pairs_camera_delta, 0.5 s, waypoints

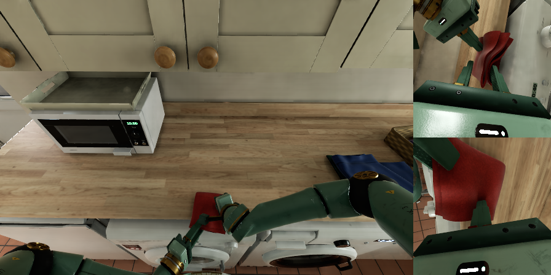R 47 260 645, -20 19 96, -30 -95 12, 0. L -25 313 596, 55 -46 70, 0 83 55, 40. Base. Head 0 46. Camera 1583, 0 -70 -72

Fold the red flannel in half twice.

R: position x=+0 y=+0 z=+1 rotation rx=-0.1 ry=+0.0 rz=+0.0 | L: position x=-19 y=+5 z=-29 rotation rx=-10.4 ry=-4.0 rz=-2.3 grip=+3 | base forward=+0 left=+0 turn_left=+0.0
